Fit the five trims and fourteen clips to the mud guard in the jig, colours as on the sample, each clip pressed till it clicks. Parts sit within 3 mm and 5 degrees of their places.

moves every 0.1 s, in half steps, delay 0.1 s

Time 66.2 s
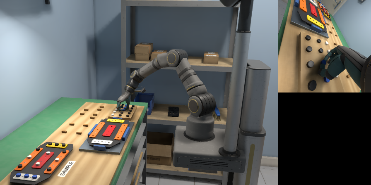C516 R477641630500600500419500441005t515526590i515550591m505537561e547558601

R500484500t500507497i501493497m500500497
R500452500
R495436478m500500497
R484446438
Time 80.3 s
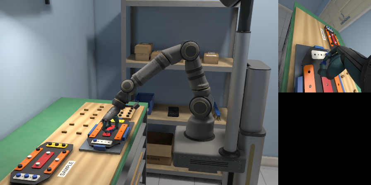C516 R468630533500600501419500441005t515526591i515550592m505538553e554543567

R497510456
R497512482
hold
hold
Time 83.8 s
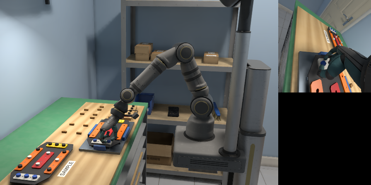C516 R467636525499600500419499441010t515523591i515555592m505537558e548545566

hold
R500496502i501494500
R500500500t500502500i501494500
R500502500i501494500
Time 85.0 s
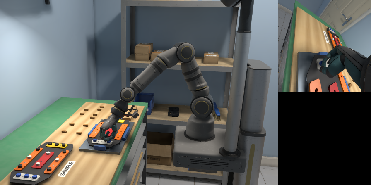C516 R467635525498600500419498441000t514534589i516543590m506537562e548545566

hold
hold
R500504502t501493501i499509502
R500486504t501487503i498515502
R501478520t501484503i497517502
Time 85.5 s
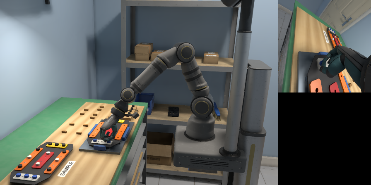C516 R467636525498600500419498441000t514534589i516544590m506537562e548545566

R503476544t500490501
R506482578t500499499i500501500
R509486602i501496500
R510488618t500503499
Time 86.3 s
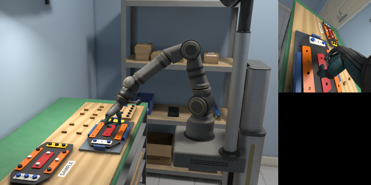C516 R470630554498600500419499441010t515524590i515555592m506537562e556542571

R512498628
R510498628
R512500626
R512502626
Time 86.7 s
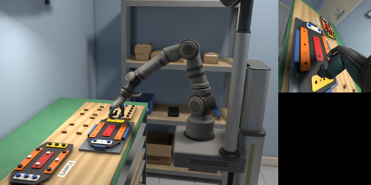C516 R473630577499600500419499441010t515524590i514555592m506537562e557543577

R512502626
R510504628
R510504626
R510506626
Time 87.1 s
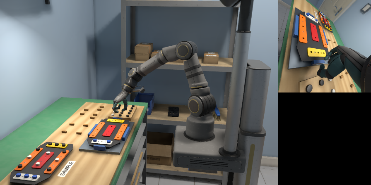C516 R475630600499600500419499441010t515524590i514555592m506537562e554546585

R512506626
R512508626
R512510626
R512512624
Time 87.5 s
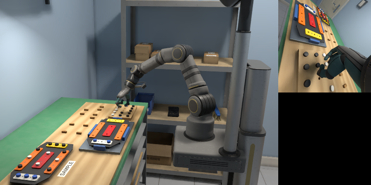C516 R477631623499600499419499441010t515524590i514555592m506537562e551552596

R510514616
R509516598
R506516574
R503516544
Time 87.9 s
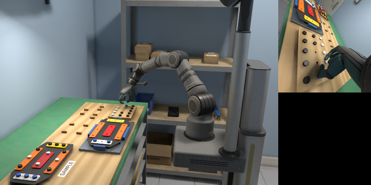C516 R479634644499600499419499441010t515524590i514555592m506537562e548562607

R501514520
R498510504
hold
hold
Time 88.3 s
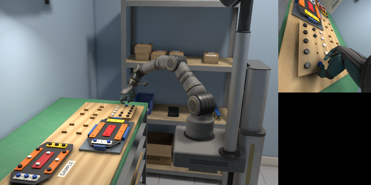C516 R480637650499600500419499441010t515524590i514555592m506537562e547567611

hold
R500500500500500498500
hold
R500506500
R498520498
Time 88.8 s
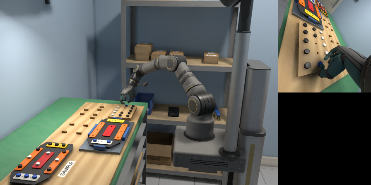C516 R480637650500600500419500441010t515524590i514555592m506537562e547567611

R498526498
R498520498
Rt500503500i501495500
R500504500
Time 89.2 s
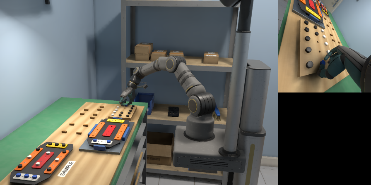C516 R480640650500600500419500441010t515524590i514555592m506537562e546568611

Ri501495500
Rt500501500i500497500
Rt500500499i500498499
R500502500t500504498i500495497m500500498
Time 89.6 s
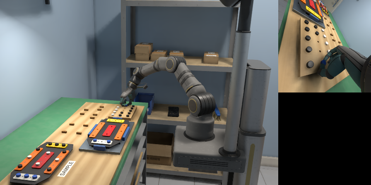C516 R480641650500600500419500441005t515526590i515551592m506537562e546568611

Rt500506497i501493496m500500497
Ri501494497
Rt501507497i501493497m500500497
hold
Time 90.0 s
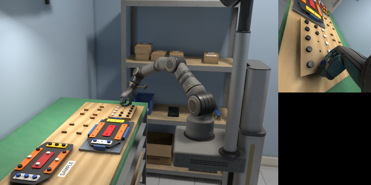C516 R480641650500600500419500441005t514526590i515550591m506537559e546568611

R500502498m500500497
hold
hold
Rm500500498
hold
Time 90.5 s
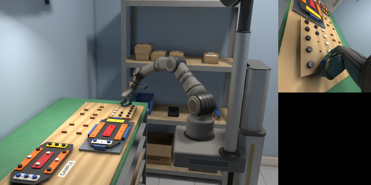C516 R480641650500600500419500441005t515526590i515550591m506537555e547568611

hold
R500468498m500501498
R498440492
R493436454
R485458410
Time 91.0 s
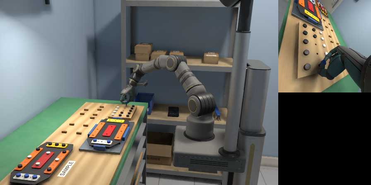C516 R480634649500600500419500441005t515526590i515550591m506538553e547566610

R480478381
R480486371
R480490371
R480492371
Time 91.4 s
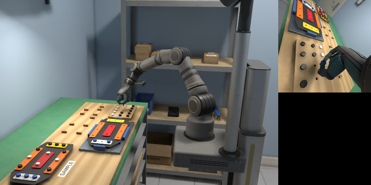C516 R476630628500600500419500441005t515526590i515550591m506538553e550555600

R480494371
R480496371
R480496371
R480496371
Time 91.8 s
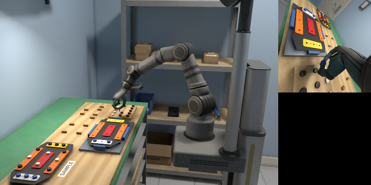C516 R472629604500600500419500442005t515526590i515550591m506538553e552548588

R480496371
R480498371
R480498373
R480500373
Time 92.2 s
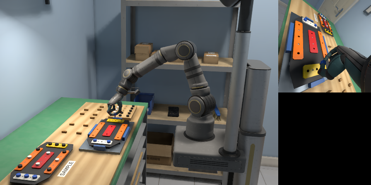C516 R468629580500600500419500442005t515526590i515550591m506538553e553544580

R480500371
R480500371
R480500371
R480502373
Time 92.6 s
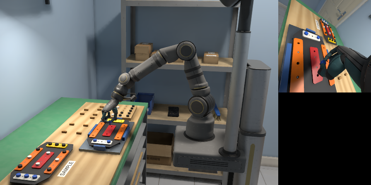C516 R465629557500600500419500441005t515526590i515550591m506538553e552544574

R480504377
R482504383
R485506400
R488506422
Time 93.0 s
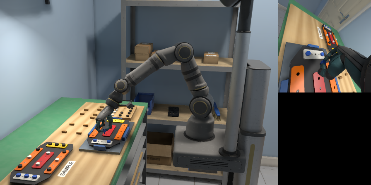C516 R461630534501600500419500441005t515526590i515550591m506538553e548545569

R493510456
R497512482
hold
R500504502
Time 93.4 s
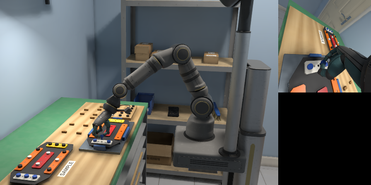C516 R460632526500600500419500441005t515526590i515550591m506538553e544546566

hold
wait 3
R500498504
hold
hold
